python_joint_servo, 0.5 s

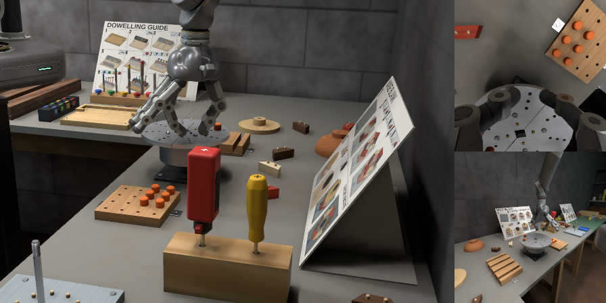R joints -60 39 -45 110 21 56 104, 522 205 154, -2 -2 -100, -55 -83 2, 25, tips 0 -25 176, 30 123 158, 0 23 178, -30 120 161. Torso joints 786. Camera 1241 -630 478, -57 76 -33, 80 61 3
arm.servo_j([-1.051, 0.681, -0.793, 1.915, 0.372, 0.982, 1.812])
arm.gripper.move(0.025)
arm.move_thumb(0.000, -0.025, 0.176)
arm.move_index(0.030, 0.123, 0.158)
arm.move_middle(0.000, 0.023, 0.178)
arm.move_ring(-0.030, 0.120, 0.161)
torso.move(0.786)

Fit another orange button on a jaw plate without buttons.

arm.servo_j([-0.725, 0.737, -0.642, 1.967, 0.492, 0.787, 1.410])
arm.gripper.move(0.024)
arm.move_index(0.030, 0.126, 0.156)
arm.move_middle(0.000, 0.022, 0.178)
arm.move_ring(-0.030, 0.125, 0.157)
